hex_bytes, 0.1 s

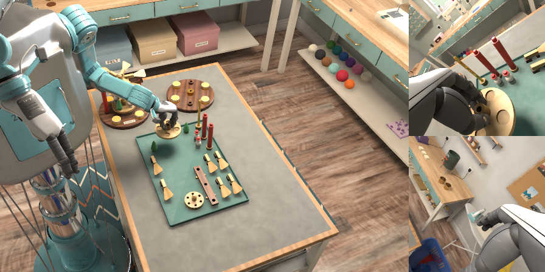R -266 594 500, 0 100 0, 71 0 -71, 96, tips 15 -12 123, 21 106 124, 4 106 125. L -94 1076 1062, 0 100 -1, -71 0 -70, 14, tips 15 -31 124, 24 -60 126, 7 -61 125. Base. Camera 1208, 3 73 68, 100 -4 0

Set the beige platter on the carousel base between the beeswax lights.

80080080080080080000080080080080080080080080080076C75B7A18127F2774FFD8008008007F580E8007F4804800800800800
